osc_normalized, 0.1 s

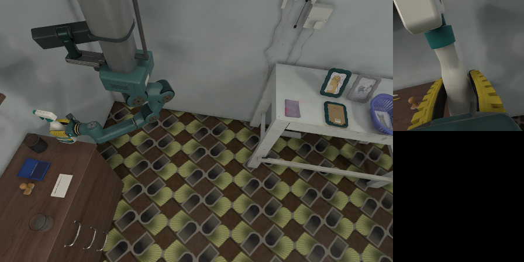R 431 137 222, 98 2 -17, 2 -100 0, 48. Base. Camera -375 636 1294, 6 -49 -87, -99 -16 3

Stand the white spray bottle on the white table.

[0.000, 0.000, 0.000, 0.000, 0.000, 0.000, 0.16, -0.012, 0.000, -0.015]
